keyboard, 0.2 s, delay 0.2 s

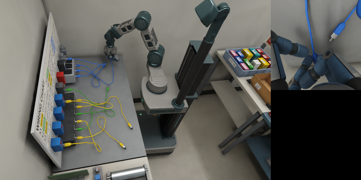R -112 1042 1185, -2 99 14, -78 -11 62, 28, tips 0 -31 128, -24 0 98, 0 16 152, -22 0 157. Base. Camera 1916, 7 77 63, 100 -10 0

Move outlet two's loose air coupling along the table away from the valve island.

> d7 f15 e2 x15
